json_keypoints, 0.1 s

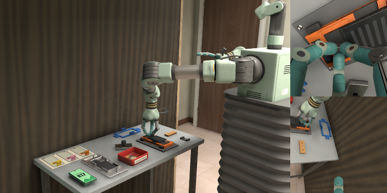R 469 -61 390, 41 85 -32, 91 -39 13, 142, tips 0 -82 147, 71 41 147, -71 41 147. L 524 287 43, 0 0 -100, -98 -18 0, 6, tips 0 11 145, 9 -6 145, -10 -5 146. Camera -660 1285 648, 75 -61 -25, -63 -78 1
{"right": {"points": [419.9, -163.8, 429.0, 395.0, -30.1, 379.2, 542.9, -92.8, 400.9], "thumb": [0.0, -81.8, 146.7], "index": [70.7, 40.8, 146.7], "middle": [-70.7, 40.8, 146.7]}, "left": {"points": [523.7, 286.5, 163.2, 510.6, 284.7, 43.2, 536.6, 289.4, 43.2], "thumb": [0.0, 11.0, 145.4], "index": [9.3, -5.7, 145.1], "middle": [-10.4, -5.5, 145.6]}}

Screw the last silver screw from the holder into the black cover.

{"right": {"points": [420.1, -164.0, 429.5, 395.2, -30.3, 379.7, 543.1, -92.9, 401.6]}, "left": {"points": [523.3, 286.7, 161.6, 510.4, 293.8, 41.6, 536.4, 280.4, 41.5], "thumb": [0.0, -6.3, 135.5], "index": [-10.8, 6.2, 130.6], "middle": [12.3, 6.9, 129.8]}}
